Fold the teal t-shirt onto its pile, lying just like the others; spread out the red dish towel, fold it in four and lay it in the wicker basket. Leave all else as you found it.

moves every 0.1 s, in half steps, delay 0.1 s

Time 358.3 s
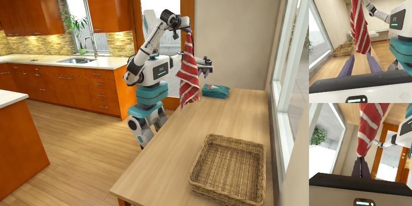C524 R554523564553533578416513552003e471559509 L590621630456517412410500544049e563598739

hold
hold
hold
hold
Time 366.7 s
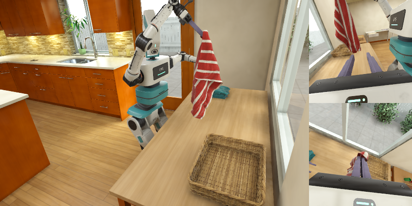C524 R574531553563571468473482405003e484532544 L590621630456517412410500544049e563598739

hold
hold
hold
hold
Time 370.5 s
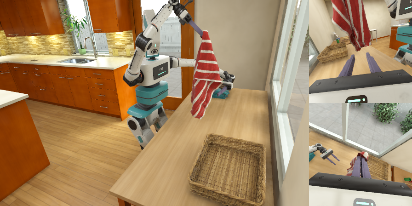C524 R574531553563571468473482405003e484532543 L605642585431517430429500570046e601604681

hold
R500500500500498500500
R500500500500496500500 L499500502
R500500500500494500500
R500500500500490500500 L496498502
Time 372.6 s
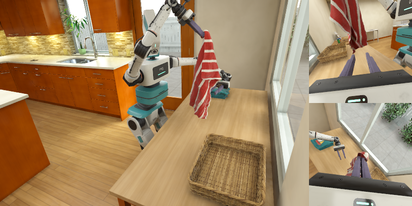C524 R574531553570571506527482405003e482540530 L601640588433517428427500568043e600601690

R499498502500482500500 L495498504
R500500500501482498500 L494500505
R500502500500480500500 L495500504
R501500498498480499500 L495498504
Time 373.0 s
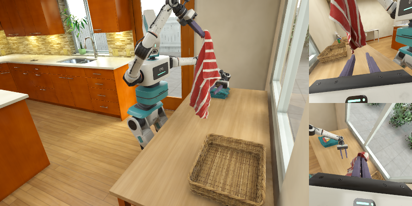C524 R574531553569571516540482410003e483542528 L600640590434517427426500567043e599601692

R501498503500482500500 L494498505500498500500
R500500500500482500500 L496498507
R500500500500482500500 L497498505
R500500500500482500500 L498498503
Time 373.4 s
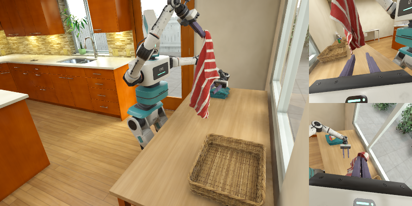C524 R574531553566571526552482417003e485543528 L599640591434517427426500567043e599600694

R499500502500486500500 L496498502
R500500500500490500500 L496500502
R500500500500492500500 L496500502
L499500502501498498500
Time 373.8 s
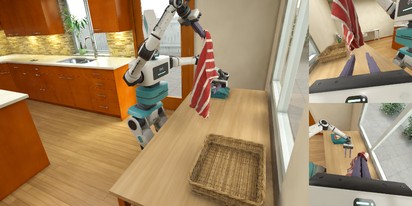C524 R574531553562571533561482423003e487544529 L598639591434517427425500567043e598600695

hold
L500500500500500500500
hold
hold
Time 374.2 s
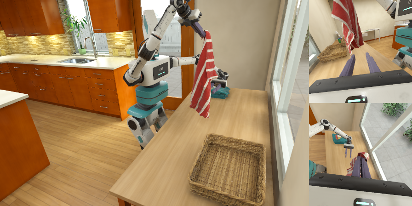C524 R574531553562571534563482424003e488544530 L598639591435518426425500566043e598600696

hold
hold
hold
hold
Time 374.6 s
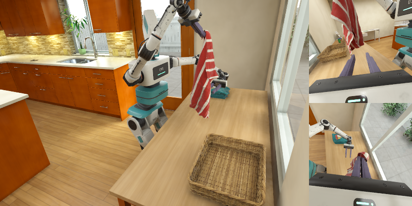C524 R574531553562571534563482424003e488544530 L598640591435518426425500566043e598600696

hold
L498500496501500503500
L494500491501500506497
L488500485504498508500
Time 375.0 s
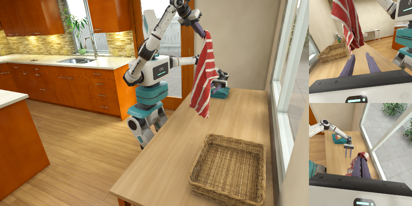C524 R574531553562571534563482424003e488544530 L597640591435517426425499566043e598600696

L485500480507498512500
L482500476507498514500
L480500472507498514500
L480500469509498516500
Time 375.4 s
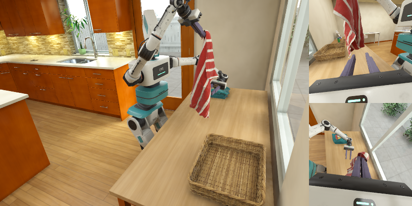C524 R574531553562571534562482424003e488544530 L594640586434514426425489565040e599601693

L479500471509498516500
L480502472509498516500
L477502473508498517497e505500479
L479502471508498517500
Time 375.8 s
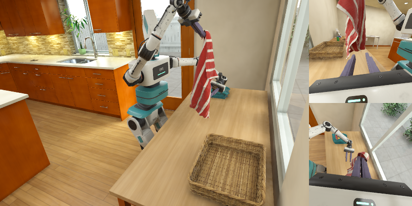C524 R574531553562571534563482424003e488544530 L590640580433511426426476563040e600602690

L477502473509498516500
L479502474509496516500
L479500474507496514500
L477500473507498512500
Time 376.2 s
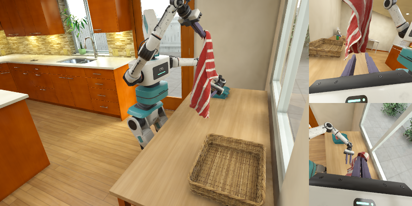C524 R574531553562571534563482424003e488544529 L585640574434507425429463559037e601603686

L477500473505500511500
L477502473
L477502473
L476502474
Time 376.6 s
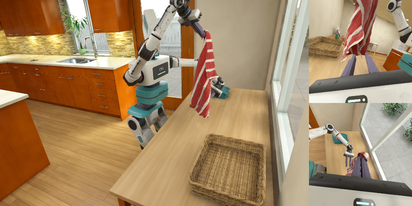C524 R574531553562571534563482424003e488544529 L580640567434505425431457558037e601604682

L476502474
L480502477e502496482
L482502480
L487500487
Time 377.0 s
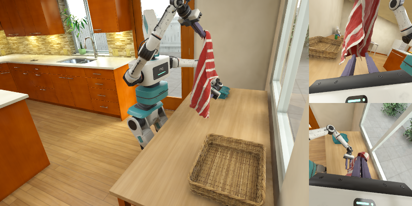C524 R574531553562571534563482424003e488544530 L575641562434505425431457558037e601605678

L491500492
L495502494
hold
L500500500
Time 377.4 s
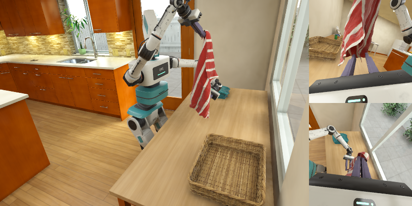C524 R574531553562571534563482424003e488544530 L573641560434505425431457558037e602605676

hold
hold
hold
L500500500500500500463
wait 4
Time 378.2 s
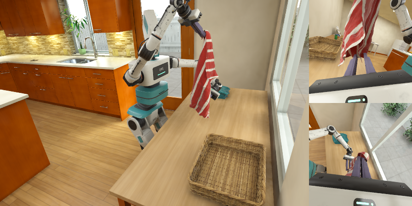C524 R574531553562571534563482424003e488544530 L573641560434505425431457558015e602605676

hold
hold
hold
hold
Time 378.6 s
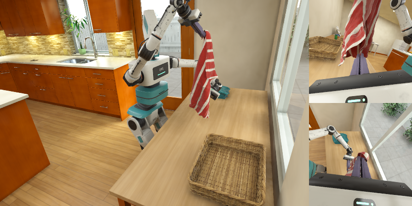C524 R574531553562571534563482424003e488544530 L573641560434505425431457558002e602605676

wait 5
R500500500500504500500 L501498503499498497500
R498502499500510500500 L502498504499498494500
R498502499500518500500 L504496505497498491500
R499502497500524500500 L504496508493498488500
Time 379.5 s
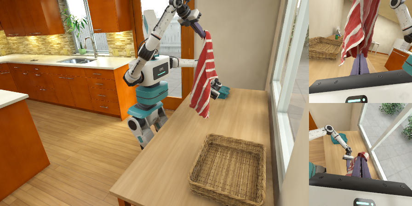C524 R574531553563571531559482421003e487544529 L574641561435507425429459558002e602604677

R499502497498528499500 L505496511493498486500
R498504496498532499500e474490492 L505494511493496486500
R498504496500534500500 L506492509492496483500
R497504498500534500500 L505492511492496483500
